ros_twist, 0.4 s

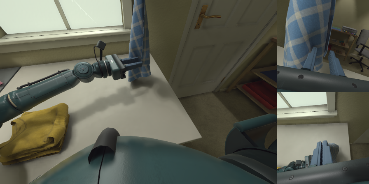R 529 -128 1231, 69 15 -71, 22 -98 1, 2. L 489 -108 974, 21 -98 -7, -98 -21 0, 30. Base. Head -14 49. Camera 105 -19 1228, 64 -16 -75, -24 -97 0

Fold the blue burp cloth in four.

right_twist: {linear: {x: 0.000, y: 0.000, z: 0.000}, angular: {x: 0.00, y: 0.00, z: 0.00}}
right_gripper: {position: 0.000}
left_twist: {linear: {x: 0.000, y: 0.000, z: 0.000}, angular: {x: 0.00, y: 0.00, z: 0.00}}
left_gripper: {position: 0.030}
cmd_vel: {linear: {x: 0.000, y: 0.000}, angular: {z: 0.000}}
head: {pan: 0.00, tilt: 0.00}
